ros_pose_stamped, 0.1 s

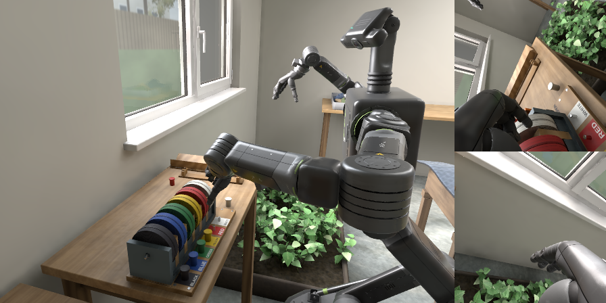R 329 -469 306, 0 0 -100, 91 -42 0, 96, tips 15 -12 123, 21 106 124, 4 106 125, -13 107 122, -28 104 102. L 433 278 151, 45 -14 -88, 6 99 -12, 33, tips 19 -13 125, 15 -78 125, 7 -44 74, -10 -40 66, -21 -40 59. Base. Camera 191 988 534, 26 -91 -33, -96 -28 1
right_pose: {position: {x: 0.3285, y: -0.4691, z: 0.3060}, orientation: {x: -0.842, y: -0.539, z: 0.001, w: 0.001}}
right_gripper: {position: 0.0960}
right_thumb: {thumb_x: 0.0149, thumb_y: -0.0120, thumb_z: 0.1231}
right_index: {index_x: 0.0211, index_y: 0.1056, index_z: 0.1242}
right_middle: {middle_x: 0.0040, middle_y: 0.1063, middle_z: 0.1253}
right_ring: {ring_x: -0.0125, ring_y: 0.1067, ring_z: 0.1216}
right_little: {little_x: -0.0281, little_y: 0.1044, little_z: 0.1022}
left_pose: {position: {x: 0.4327, y: 0.2779, z: 0.1514}, orientation: {x: 0.017, y: 0.969, z: -0.066, w: 0.236}}
left_gripper: {position: 0.0328}
left_thumb: {thumb_x: 0.0194, thumb_y: -0.0131, thumb_z: 0.1247}
left_index: {index_x: 0.0150, index_y: -0.0781, index_z: 0.1252}
left_middle: {middle_x: 0.0065, middle_y: -0.0436, middle_z: 0.0744}
left_ring: {ring_x: -0.0101, ring_y: -0.0398, ring_z: 0.0661}
left_little: {little_x: -0.0212, little_y: -0.0395, little_z: 0.0594}
base: {forward: 0.0000, left: 0.0000, turn_left: 0.000}

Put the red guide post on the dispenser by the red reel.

right_pose: {position: {x: 0.3287, y: -0.4692, z: 0.3054}, orientation: {x: -0.842, y: -0.539, z: 0.001, w: 0.002}}
left_pose: {position: {x: 0.4612, y: 0.2468, z: 0.1819}, orientation: {x: 0.003, y: 0.969, z: -0.057, w: 0.239}}
left_gripper: {position: 0.0313}
left_thumb: {thumb_x: 0.0151, thumb_y: -0.0146, thumb_z: 0.1247}
left_index: {index_x: 0.0150, index_y: -0.0782, index_z: 0.1252}
left_middle: {middle_x: 0.0065, middle_y: -0.0436, middle_z: 0.0741}
left_ring: {ring_x: -0.0102, ring_y: -0.0397, ring_z: 0.0662}
left_little: {little_x: -0.0209, little_y: -0.0395, little_z: 0.0595}
base: {forward: 0.0002, left: 0.0000, turn_left: 0.000}
